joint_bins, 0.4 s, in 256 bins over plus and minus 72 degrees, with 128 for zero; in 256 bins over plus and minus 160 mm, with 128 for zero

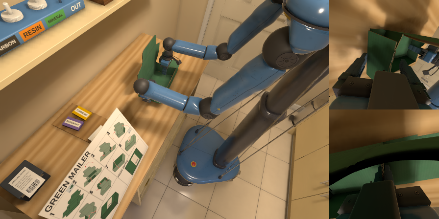R joints -10 16 76 1 -90 8, 528 -133 19, 2 2 -100, 4 -100 -2, 7. L joints 4 12 85 36 -97 3, 512 121 85, 3 -58 -81, 4 -81 58, 94. Torso joints 825. Base. Camera 246 745 889, 15 -55 -82, -92 -38 9

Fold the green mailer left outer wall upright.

128 128 128 128 128 128 1 135 118 132 159 144 122 255 128 128 128 128
